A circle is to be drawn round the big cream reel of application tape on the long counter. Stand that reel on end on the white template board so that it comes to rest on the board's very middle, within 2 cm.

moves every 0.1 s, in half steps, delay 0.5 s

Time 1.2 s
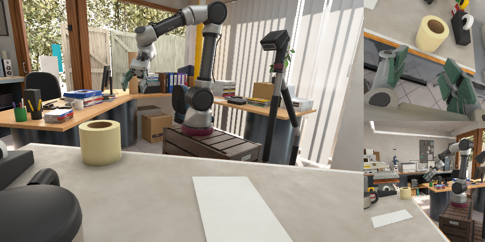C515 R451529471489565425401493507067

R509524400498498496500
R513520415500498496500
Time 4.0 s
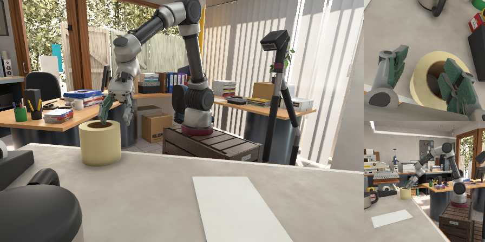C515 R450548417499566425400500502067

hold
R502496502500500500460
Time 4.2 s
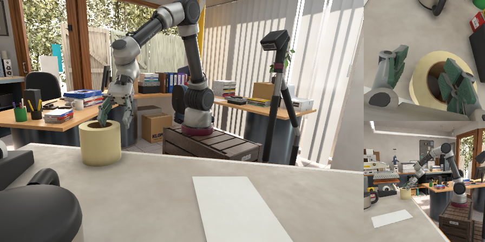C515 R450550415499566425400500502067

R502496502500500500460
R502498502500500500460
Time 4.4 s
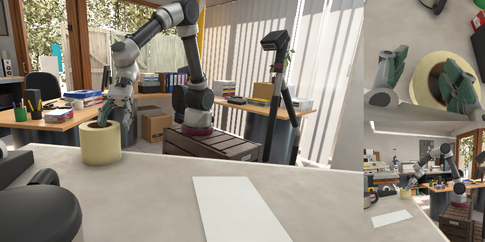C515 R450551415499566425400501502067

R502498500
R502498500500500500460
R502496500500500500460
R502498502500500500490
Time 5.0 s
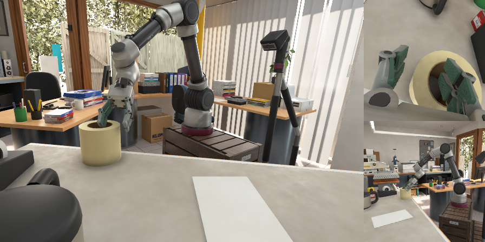C515 R450551415499566425400501502057

hold
hold
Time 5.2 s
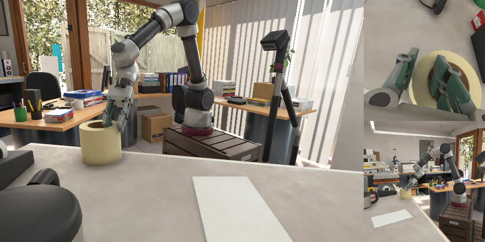C515 R450551415499566425400500502030

hold
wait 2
R502484500
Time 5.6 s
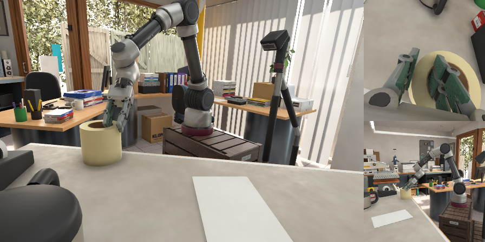C515 R450551415499566425400500502030

R506472498
R512458495
R521456489
R539452480500496502500
R558452471498492504500
R580452460498488504500
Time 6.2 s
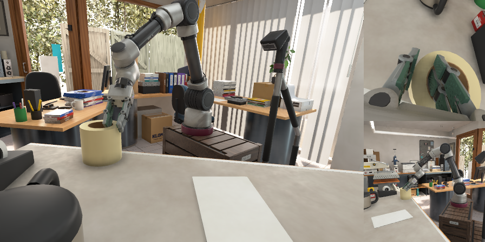C515 R450551415500567426400501502030

R595460453498486504500
R603468448498482504500
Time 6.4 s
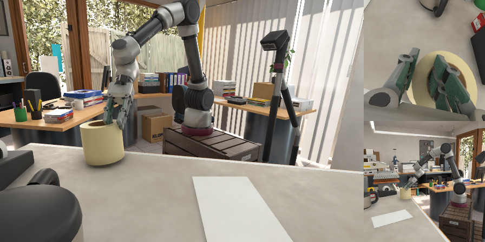C515 R452547414500567426400502502029

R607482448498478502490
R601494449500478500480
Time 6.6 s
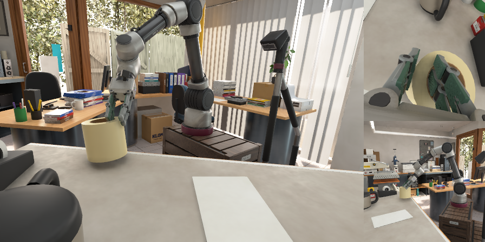C515 R458542411502567426400502499029

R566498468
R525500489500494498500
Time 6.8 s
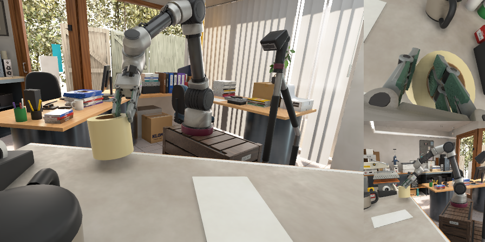C515 R464539407504567426400501496027

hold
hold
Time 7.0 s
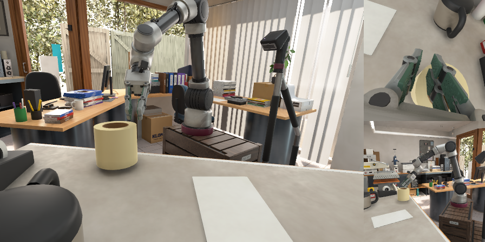C515 R475536402507567426401500490020

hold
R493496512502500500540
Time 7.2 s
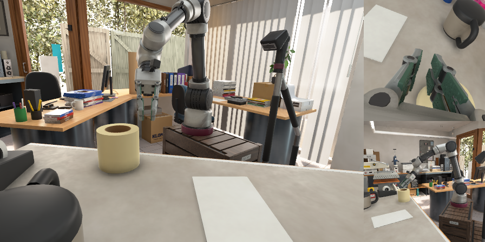C515 R484536397512567427401500483020

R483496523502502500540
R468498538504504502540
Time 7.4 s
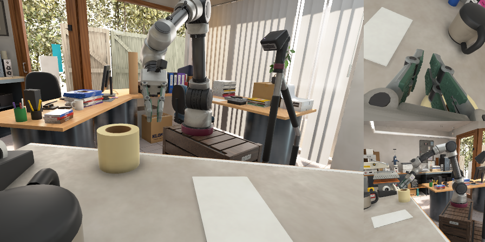C515 R485536396514567427402500482000

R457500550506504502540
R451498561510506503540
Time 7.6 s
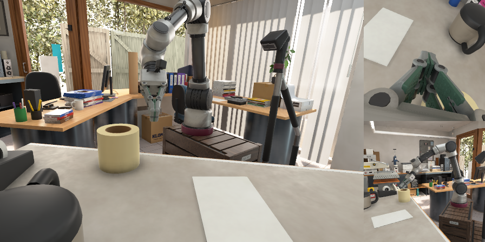C515 R485536396514567427402500482000

R448500567510506503540
R457500562510506501530
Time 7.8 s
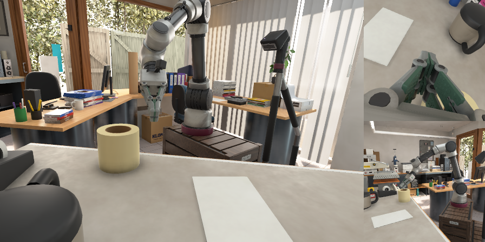C515 R484536397514567427402500482000

R465500550508504500500
R478498537506504500500
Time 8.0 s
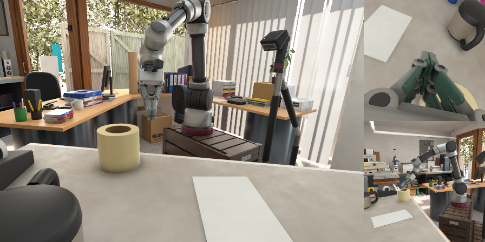C515 R481536402512568428401500483003

R484500527504502502500
hold
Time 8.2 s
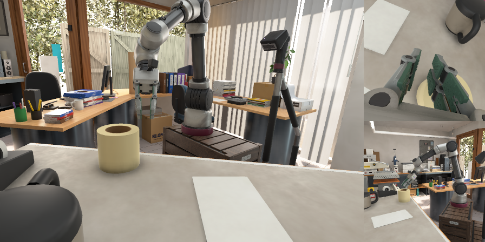C515 R475536408510571430401500485046

R500498506
hold
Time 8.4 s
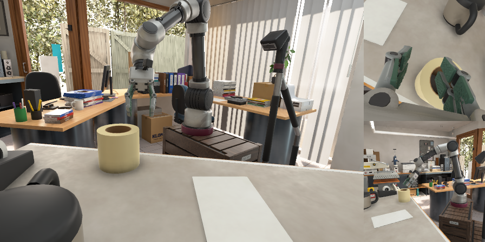C515 R471537414509572432401501487067

hold
hold
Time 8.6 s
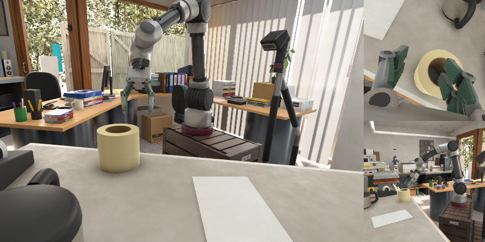C515 R469537417508574433401500488067

R501506490
R501518478
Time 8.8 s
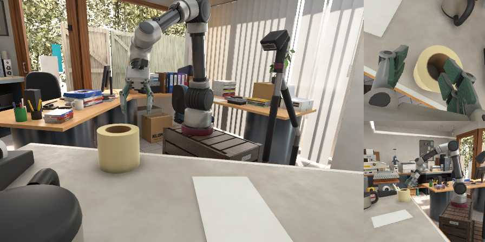C515 R468537418508574433401500488067

R502532466
R504540466
R504538472502502500500
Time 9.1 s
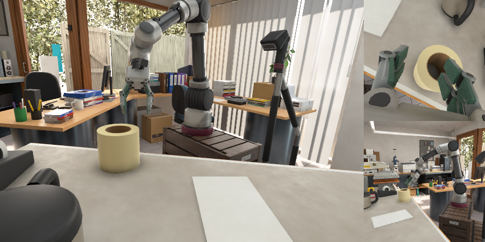C515 R468537418508574433401500488067

R501528480
R503522486
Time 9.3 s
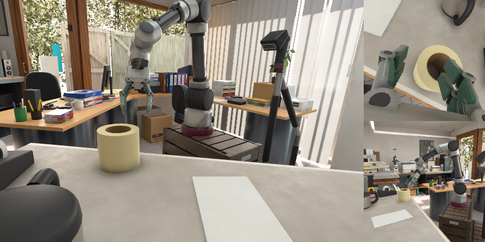C515 R468538417508574433401500488067

R503520490
R502518494
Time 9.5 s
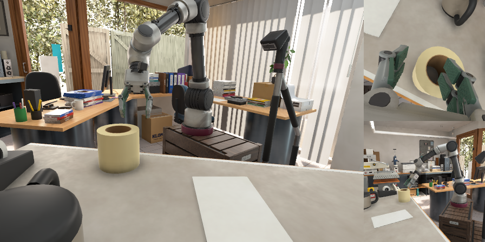C515 R468542413508574433401500488067

R502514494
R502510496
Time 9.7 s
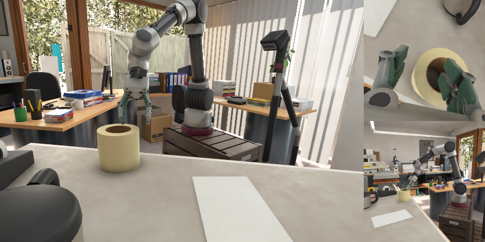C515 R468546411508575434401500489067

hold
R502496502
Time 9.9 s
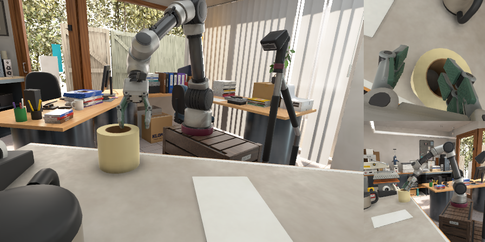C515 R468549409507575434401500489067

R502496502500500500460
R502496502500500500460
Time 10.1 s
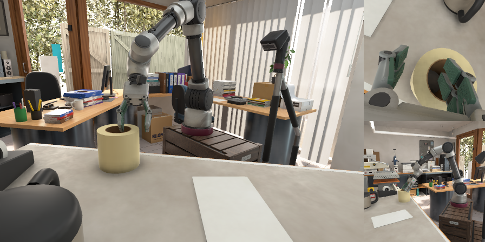C515 R468550408507575434401500489067

R502496502500500500460
R502496502
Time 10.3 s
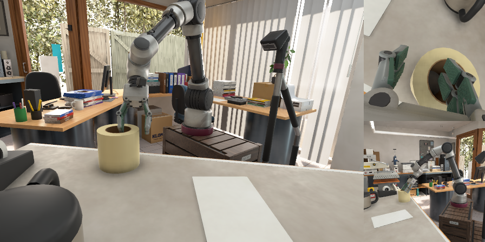C515 R468552408508575434401500489067

hold
R500498500500500500460
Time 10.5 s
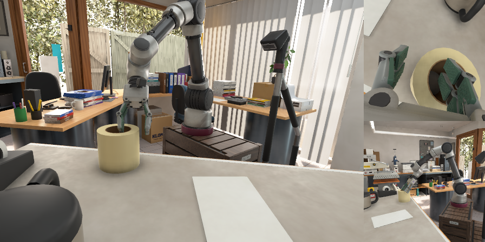C515 R468552408508575434401500489067

R502498500500500500469
hold
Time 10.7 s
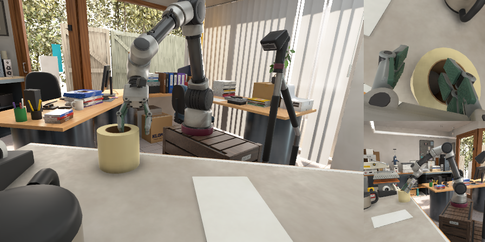C515 R468552408508575434401500489067

hold
hold
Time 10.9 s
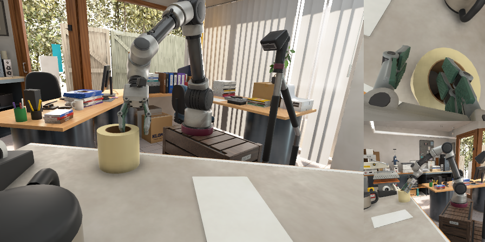C515 R468551408508575434401500489038

hold
hold
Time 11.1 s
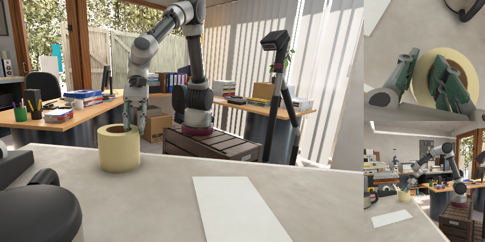C515 R468551408508575434401500489029

hold
hold
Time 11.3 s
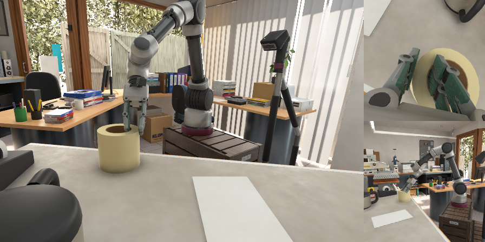C515 R468551408508575434401500488029

R504488502
R506474500
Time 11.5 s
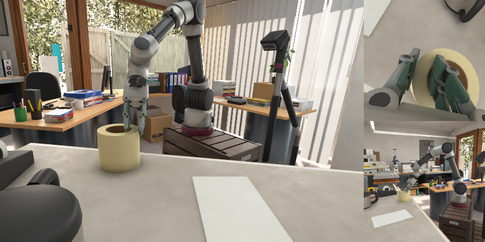C515 R468551408508575434401500488028

R510462497
R515456491498498502500
R531450484498496504500
R547446475498494504500
R570452462498492504500
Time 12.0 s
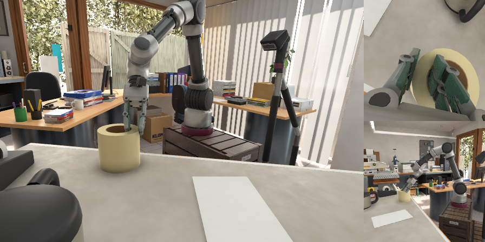C515 R469550408508575434401501489028

R585462453496488504500
R597470447496486504500
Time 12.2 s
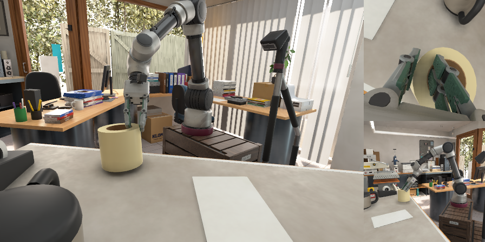C515 R470547407509575434401502489027

R599478447498486502500
R599484447500486502500
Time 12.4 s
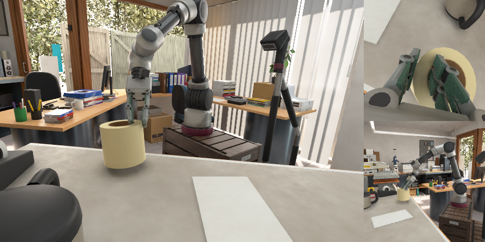C515 R474542404509575435401501487027

R599486447498484502500
R601488445496484502500
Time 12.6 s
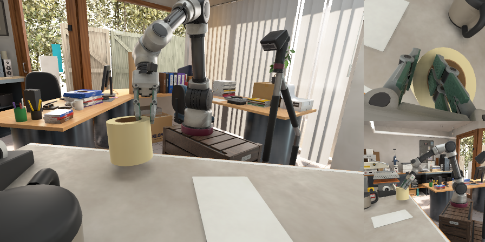C515 R482539399511575435401500483027

R599492447498484502500
R599494447498484502500
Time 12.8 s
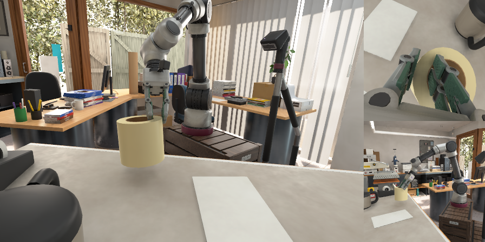C515 R492537394514575435402500479027

R599496447498484502500
R599498447498486502500
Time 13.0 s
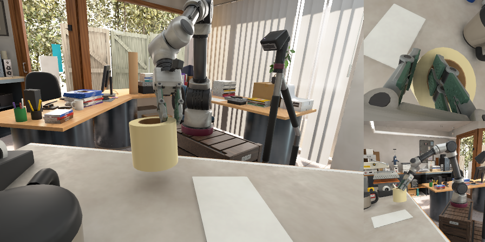C515 R502536388518575436404500474027

R597500447498488504500
R593502451498490504500
